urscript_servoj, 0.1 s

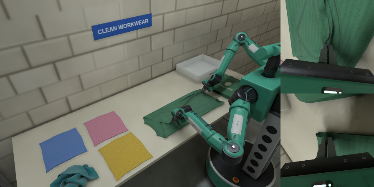R joints 125 -6 -130 116 -108 52 37, 499 61 26, 53 2 -85, -85 -1 -53, 4. L joints 108 123 -110 130 74 -61 -80, 359 560 32, 53 0 -85, -85 0 -53, 2. Torso joints 508. Base. Camera -367 1295 1025, 69 -43 -58, -56 -83 -5
servoj([2.1744, -0.1107, -2.2657, 2.0215, -1.8911, 0.9097, 0.6490]) # right
rq_move(246) # right
servoj([1.8921, 2.1542, -1.9253, 2.2765, 1.2945, -1.0685, -1.3995]) # left
rq_move(250) # left
set_torso([0.508])
set_base([0.000, 0.000, 0.0000])

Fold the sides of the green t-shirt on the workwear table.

servoj([2.1599, -0.1150, -2.2539, 2.0463, -1.9542, 0.9647, 0.7182]) # right
rq_move(245) # right
servoj([1.8976, 2.1985, -1.9341, 2.2950, 1.2866, -1.0263, -1.4226]) # left
rq_move(247) # left
set_torso([0.506])
set_base([0.000, 0.000, -0.0003])
